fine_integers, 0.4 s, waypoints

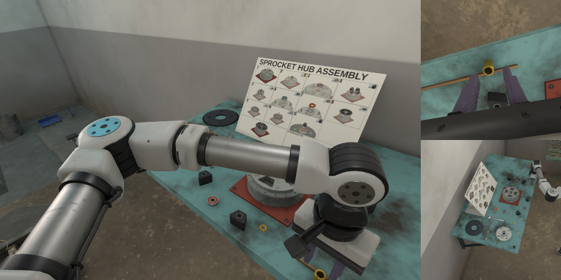R 683 67 63, 1 1 -100, -25 97 0, 37. Base. Camera 431 -53 500, 35 76 -55, 88 -47 -9
68257,6710,6256,-4015,31082,86,3658,0,0,0

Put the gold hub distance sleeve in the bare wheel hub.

68431,6290,3924,-4023,31102,80,3658,0,0,0
